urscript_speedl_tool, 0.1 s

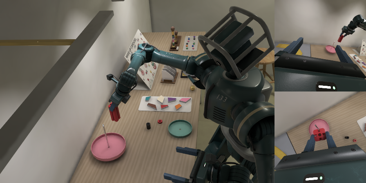R -215 854 1076, -45 86 25, 46 -1 89, 35. L 31 777 643, -90 7 43, 43 0 90, 110. Base. Camera 1171, -7 59 81, 99 12 0

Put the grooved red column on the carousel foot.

speedl(in_tool([0.005, -0.008, 0.015, 0.00, 0.00, 0.00]), a=5) # right
rq_move(252) # right
speedl(in_tool([0.000, 0.000, 0.000, 0.00, 0.00, 0.00]), a=5) # left
rq_move(0) # left
set_base([0.000, 0.000, 0.00])
